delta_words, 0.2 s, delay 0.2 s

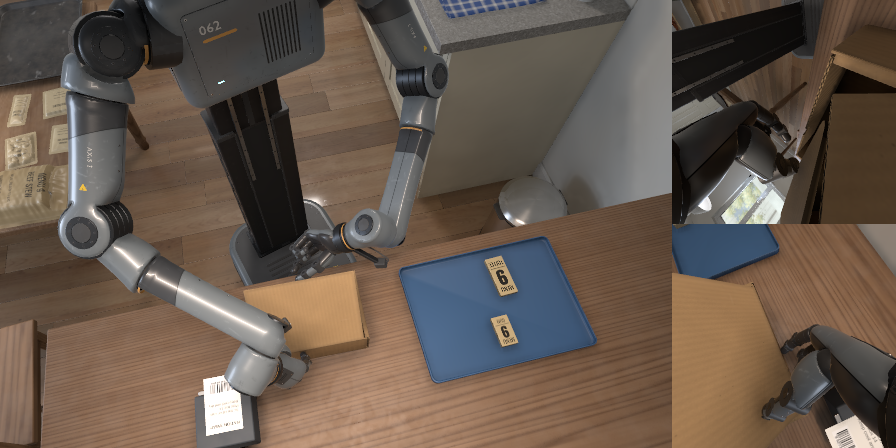R -139 1040 259, -26 73 64, 66 62 -44, 55, tips 17 -2 123, 28 95 125, 6 44 75, -13 40 67. L -118 1019 426, -72 36 -59, 37 -51 -77, 14, tips 20 -25 123, 25 -69 124, 6 -43 75, -13 -40 66. Base. Camera 1147, -2 88 47, 100 3 0

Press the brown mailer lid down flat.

R left 1 down 2 away 3 cw 1 tipright 2 close 1t501500500i500500500m500500500r500500500 L left 1 down 4 away 2 tipaway 1 open 3t499503501i500500500m500500500r500500499 B500500500
